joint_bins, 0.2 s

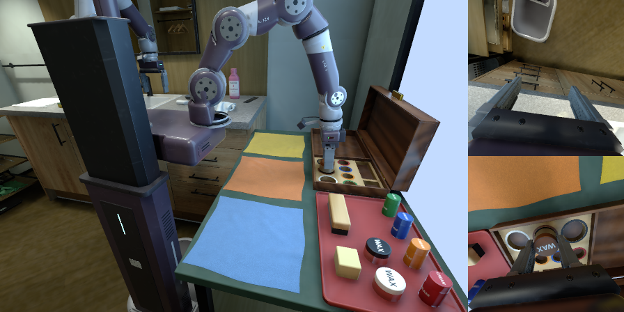R joints 68 28 33 96 -5 19 21, 199 -553 56, 1 -9 -100, 100 9 0, 45. L joints 6 -10 16 126 0 49 0, 307 214 256, -1 1 -100, -10 100 1, 94. Torso joints 700. Base. Camera -540 -509 431, 82 34 -45, 36 -93 -4

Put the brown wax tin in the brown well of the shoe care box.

128 129 129 127 128 127 129 109 128 128 128 128 128 128 128 255 128 128 128 128
